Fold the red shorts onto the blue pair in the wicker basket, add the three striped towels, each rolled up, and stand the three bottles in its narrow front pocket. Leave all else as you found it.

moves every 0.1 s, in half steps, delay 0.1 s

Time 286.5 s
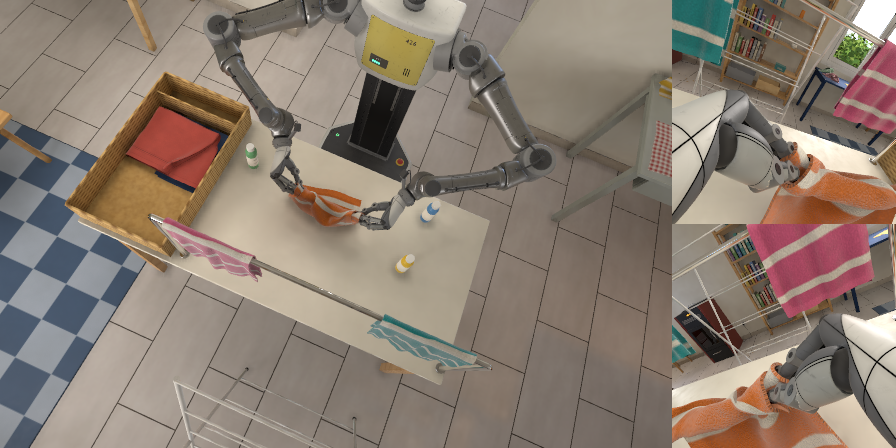C569 R502806391566550443436497423000t517543635i525554636m508555636r489551631e434761506 L554806369414550508511503599000t517459635i526447635m509445637r489448631e682759402

Rt505536482 Lt505464483
R499504496t505536482 L499504496t505464483
R496510487502500502500t505536482e506514489 L495510489501500496500t505464483
R491520479505500505500t505536482e509522481 L491520479499498492500t505464483e479514493
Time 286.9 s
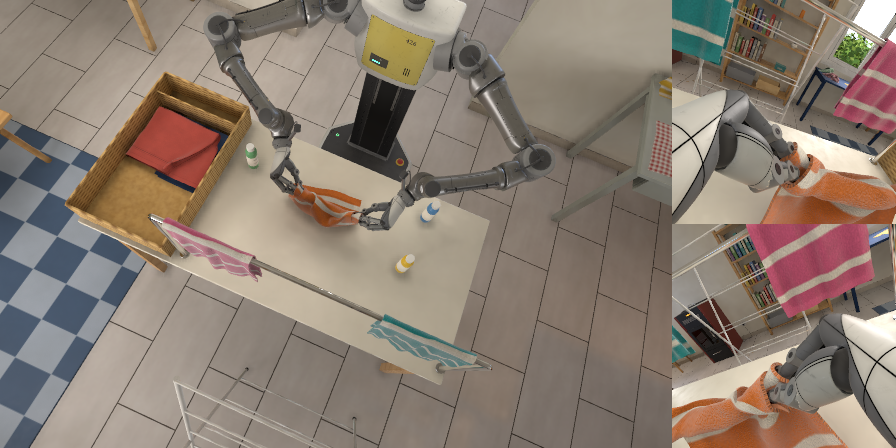C569 R501808389565551443436497423000t517543635i525554636m508555636r489551631e435762505 L553808367414551508511502599000t517459635i526447635m509445637r489448631e681759401

R488528470507500507500t505536482e512522473 L486528470499498490500t505464483e473522490
R487534464507502507500t505536482e513514465 L487534464501498490500t505464483e467520487
R485534464509502507500t505536482e514502460 L487534464501498490500t505464483e464510485
R485534465509502507500t505536482e514496458 L487534466501498490500t505464483e464504485
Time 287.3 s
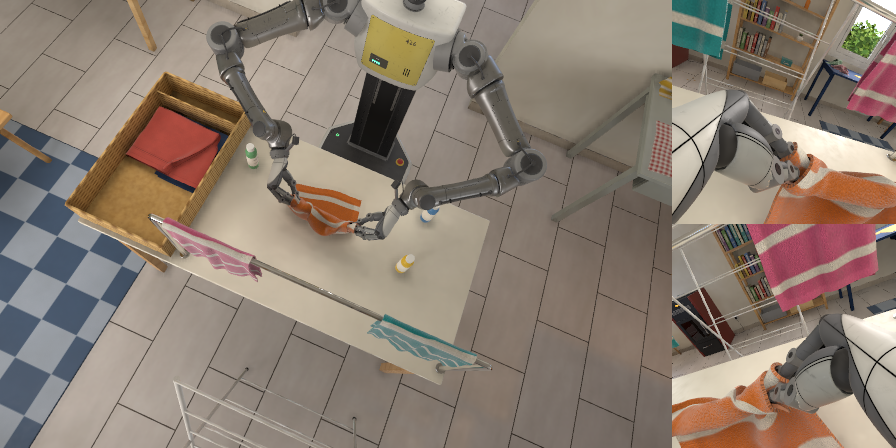C569 R498815381562557446436499423000t517543635i525554636m508555636r489551631e438765498 L550816359418557507510501600000t517459635i526447635m509445637r489448631e675763399

R485534465507502507500t505536482 L487534466499498490500t505464483
R487534466507502505500t505536482 L487534466499498490500t505464483
R487536466509502507500t505536482 L487534466501498490500t505464483
R484538467509502507500t505536482 L487536466501498490500t505464483
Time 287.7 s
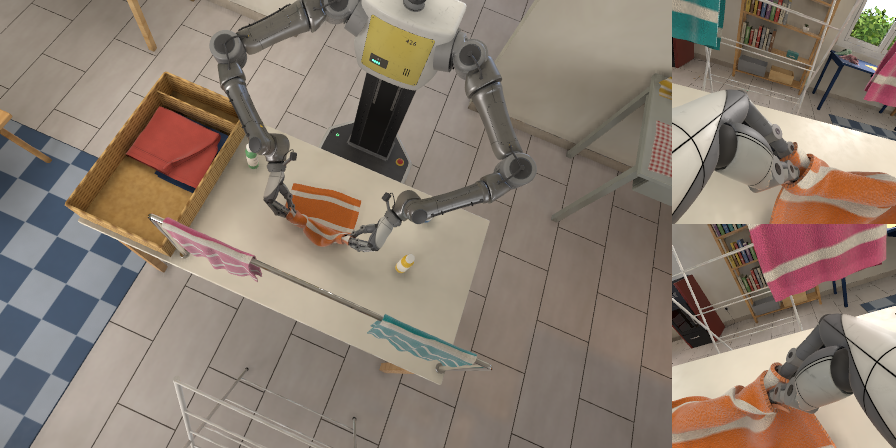C569 R495824373559563450435501424000t517543635i525554636m508555636r489551631e441765489 L547824351422563507509499600000t517459635i526447635m509445637r489448631e667763395

R487536466507502505500t505536482 L487538466501496490500t505464483
R486536468507502505500t505536482 L486538468501496490500t505464483
R486538468509502507500t505536482 L488538468501498490500t505464483
R486538468509502507500t505536482 L488536468501498490500t505464483
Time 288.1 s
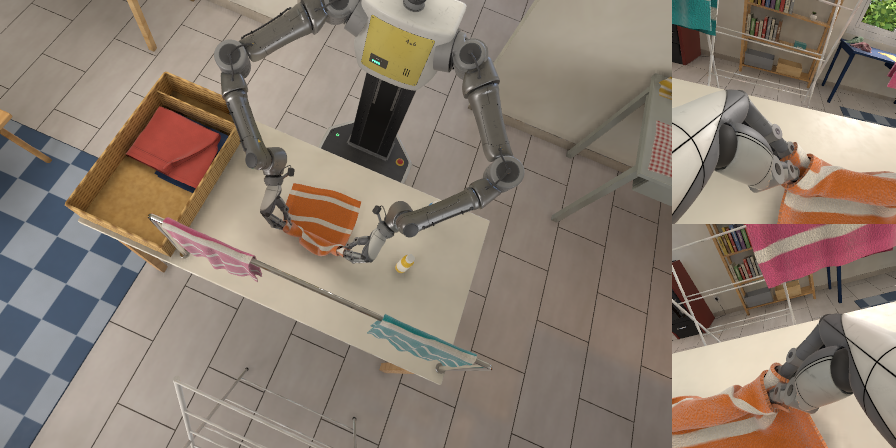C569 R492833365556568453434503425000t517543635i525554636m508555635r489551631e446764480 L543833344427568507507497600000t517459635i526447635m509445637r489448631e657763392

R486538468507502505500t505536482 L488538468501498490500t505464483
R486538470507502505500t505536483 L488538468501498490500t505464483
R486538470507502505500t505536483 L488538468501498490500t505464483
R488534474505502505500t505536483 L490534474501498492500t505464483e434488493
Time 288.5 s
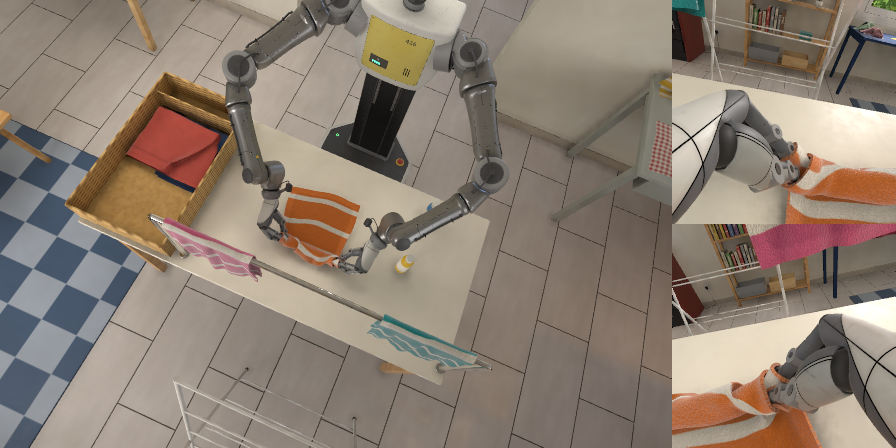C569 R489843357554572457434505425000t517543635i525554636m508555635r489551631e453763470 L540843336432573508506494600000t517459635i526447635m510445638r489448631e644762390

R490524482504502503500t505536482 L493524481t505464483
R493512491504500503500t505536482 L497512490t505464483
R498502500502500502500t505536482 L502504498t505464483
Rt505536483 L504498503500500498500t505464483
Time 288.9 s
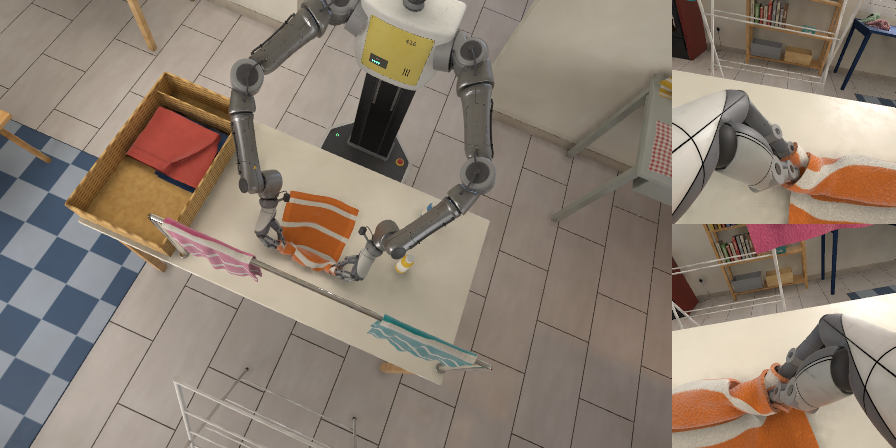C569 R487846354553574458433506426000t517543635i525554636m508555635r489551631e458762464 L539847332433574508505494600000t517459635i526447635m510444638r489448631e638761389

R501500506t505536483 Lt505464483
Rt505536483 Lt505464483
Rt505536482 Lt505464483
Rt505536482 Lt505464483
Rt505536483 Lt504465483
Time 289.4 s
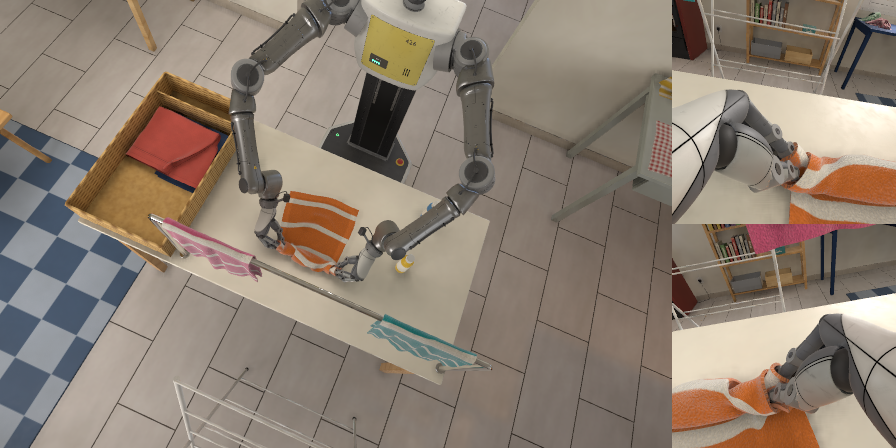C569 R487847354553574458433506426000t517543635i525554636m508555635r489551631e458762464 L539846332433574508505494600000t517459635i526447635m510444638r489448631e637760389

Rt505536483 Lt503472488i495513494m497509494r500497500
Rt505536483 Lt501490496i499497500m497500497r500492500
Rt505536482 Lt499504499i500490500m498491499r500491500
Rt505536482 Lt499507500i501487501m499490499r500492499
Rt505536483 Lt499508500i500490499m498493498r500492500
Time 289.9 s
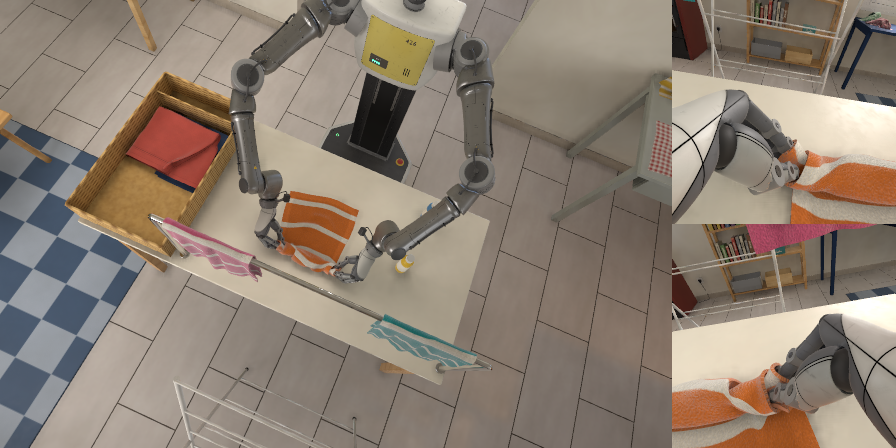C569 R487847354553574458433506426000t517543635i525554636m508555635r489551631e458762464 L539847332433574508505494600008t517461634i525438636m508436637r489439631e637760389

Rt505536483 Li500495499
Rt505536483 Lt500501500i500500499m499500499
Rt505536482 Li500502500
Rt505536482 Lt500496499i499500500r500502500
Rt505536483 Lt501492498i499502499m500501499r500504500
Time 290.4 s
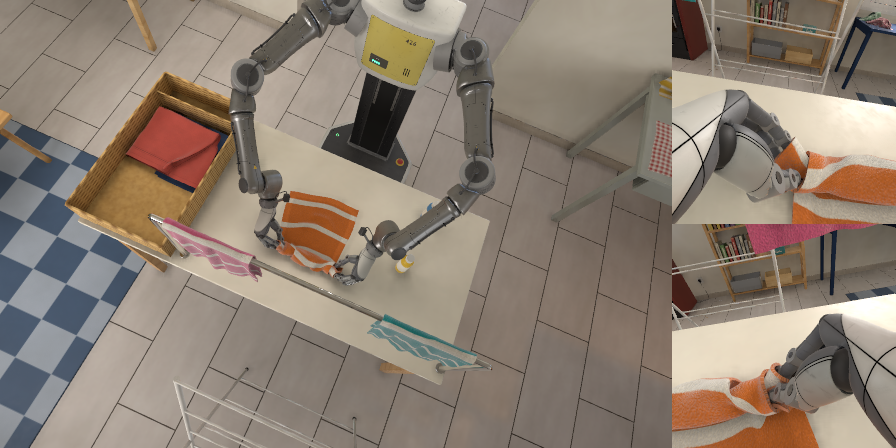C569 R487847354553574458433506426000t517543635i525554636m508555635r489551631e458762465 L539847332433574508505494600015t516465634i525434635m506434635r489434631e637760389

Rt505536483 Lt501491498i499503499m500502500
Rt505536483 Lt500493498
Rt505536483 Lt500496499m500501500
Rt505536483 Lt499499500r500501500
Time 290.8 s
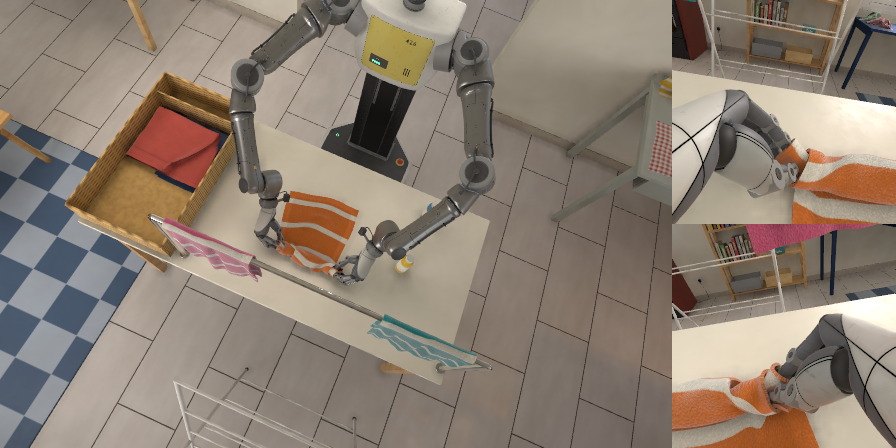C569 R487847354553574458433506426000t517543635i525554636m508555635r489551631e458762465 L539847332433574508505494600004t518456632i524436634m506435635r489438631e637760389

Rt505536483 L501498508t499502501i501500500
Rt505536483 L501498510t499504501i501499500
Rt505536483 Lr500501500
Rt505536483 Lt499503501i500498501
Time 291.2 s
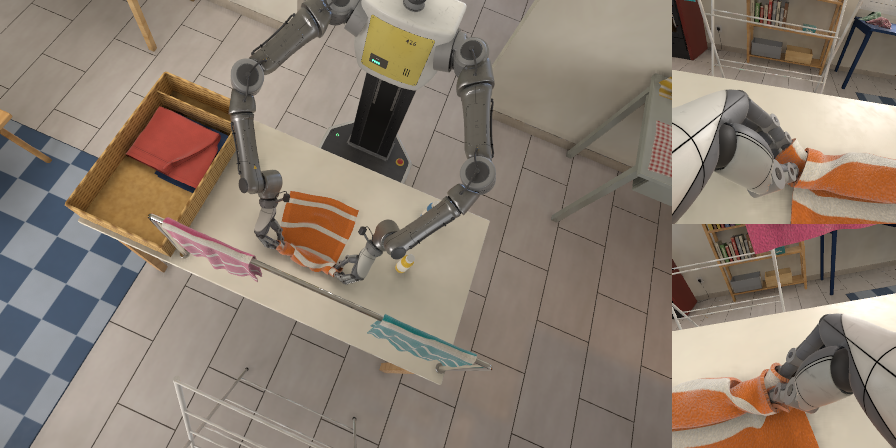C569 R487847354553574458433506426000t517543635i525554636m508555635r489551631e458762465 L539847333433574508505494600007t517459633i525436634m506435635r489439631e638760389

Rt505536483 Lm500499501
Rt505536483 Lt499502501
Rt505536483
Rt505536483
Rt505536483 L505496505m500501500
Rt505536483 L510494503r500501500
Rt505536483 L518490503
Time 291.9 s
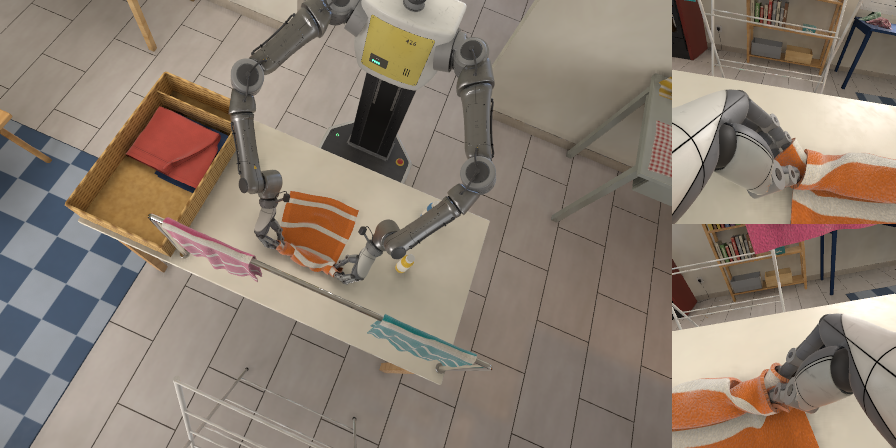C569 R487847354553574458433506426000t517543635i525554636m508555635r489551631e458762465 L540846333433574508505494600011t517461634i525434635m506435635r489439631e638760389

Rt505536483 L524484499
Rt505536483 L526480500
Rt505536483 L526480502t500503500m500499500r500494500
Rt505536482 L524478501
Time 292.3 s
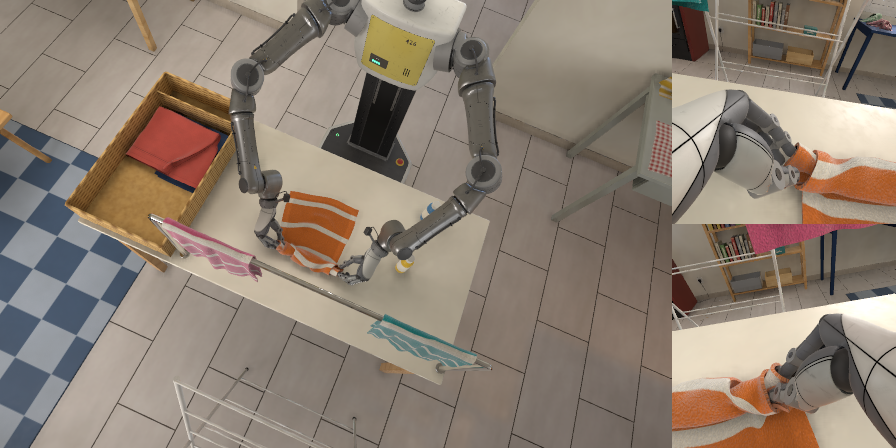C569 R487847354553574458433506426000t517543635i525554636m508555635r489551631e458762465 L545843331433574508505494600011t517462634i525434635m506435635r489440631e643756389

Rt505536482 L524474503
Rt505536483 L521472505
Rt505536483 L517472507500500500500
Rt505536483 L511472508500498498500
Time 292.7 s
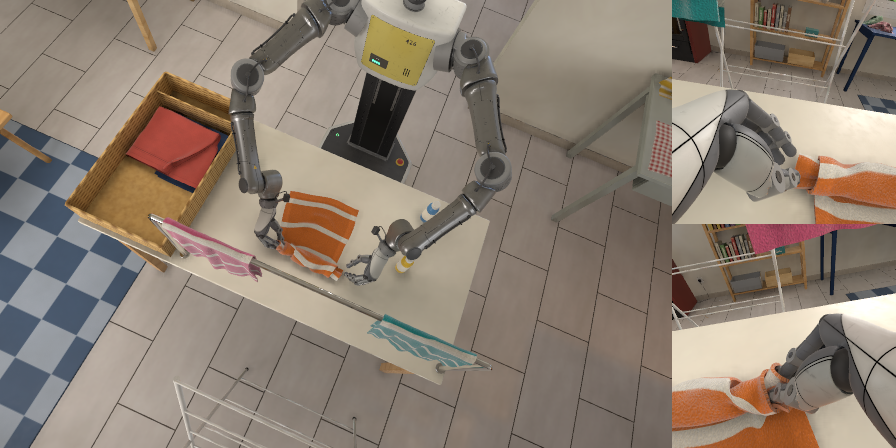C569 R487847354553574458433506426000t517543635i525554636m508555635r489551631e458762465 L550838331433574508505494600014t516464634i525434635m506435635r489434631e647751389

Rt505536483 L506470513501494496500
Rt505536483 L504468515503492496500
Rt505536483 L502470516503492494500
Rt505536482 L502468514501492494500
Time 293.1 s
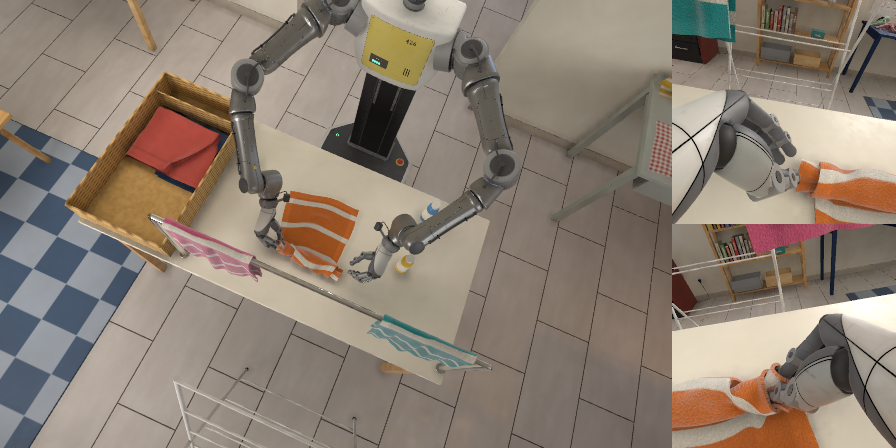C569 R487847354553574458433506426000t517543635i525554636m508555635r489551631e458762465 L551831332435576505500493600014t516464634i525434635m506435635r489434631e651747389

Rt505536482 L502468514501492494500
Rt505536483 L502470514503492494500
Rt505536483 L503476510503494496500
Rt505536483 L503486508
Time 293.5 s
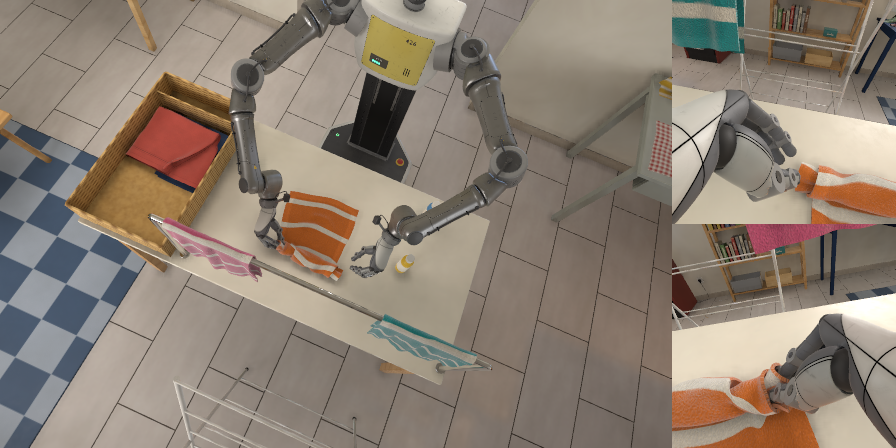C569 R487847354553574458433506426000t517543635i525554636m508555635r489551631e458762465 L552825334438578502494492599014t516464634i525434635m506435635r489434631e653743389

Rt505536483 L501494506500500498500
Rt505536483 L499498504
Rt505536482
Rt505536482
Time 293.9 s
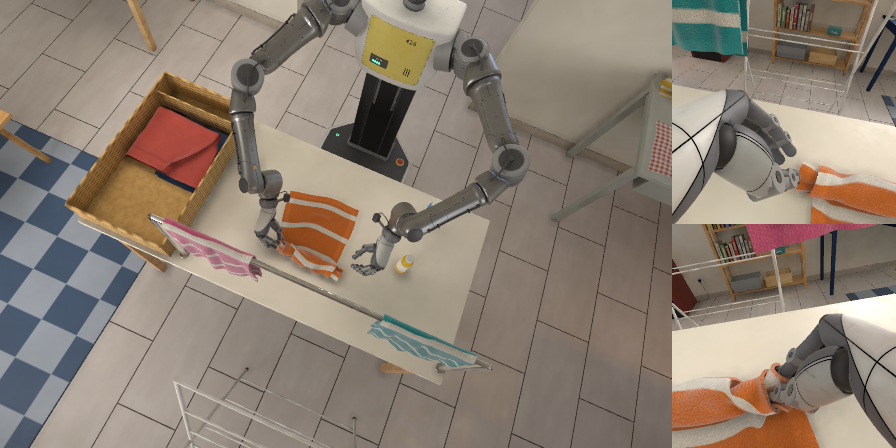C569 R487847354553574458433506426000t517543635i525554636m508555635r489551631e458762465 L552824335439579502493492599014t516464634i525434635m506435635r489434631e653743389

Rt505536483
Rt505536483
Rt505536483 L500498502
Rt505536483 L500498500
Rt505536483
Rt505536482
Rt505536482
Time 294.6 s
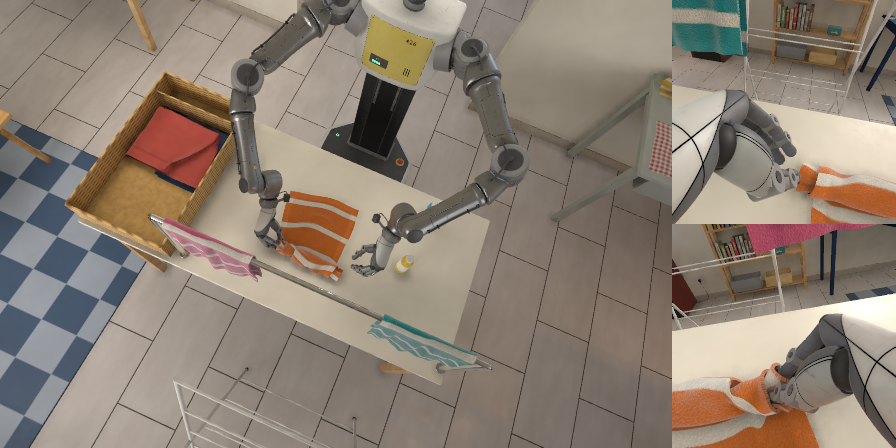C569 R487847354553574458433506426000t517543635i525554636m508555635r489551631e458762465 L552824334439579502493492599014t516464634i525434635m506435635r489434631e652743389

Rt505535483m498489495r500501500
Rt503525489i497489495m498495497r500505500
Rt500506496i500504500m499504499r500508500
Rt499494499i499505499m499510500r500512500
Rt499492499i499511499m500510500r500508500
Rt498491500i499511499m500509501r500507500
